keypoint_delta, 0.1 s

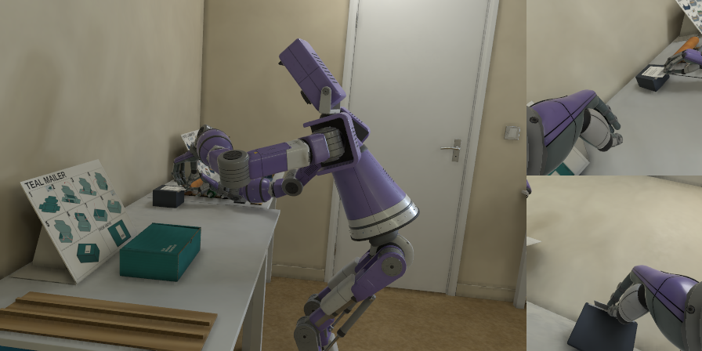R -314 451 1979, -88 41 -25, -44 -90 6, 0, tips 14 42 123, 20 51 124, 0 55 125, -12 55 121. L -268 353 1657, -2 99 12, 88 7 -46, 7, tips 15 -36 124, 21 -58 126, 4 -58 126, -12 -59 122. Base. Camera 1314, 1 19 98, 100 -6 0

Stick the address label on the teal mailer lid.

R506492500501502501501503501t506535479i499477488m504486493r501496498 L499500501505501497497500501t500500500i500500500m500500500r500500500 B500500500
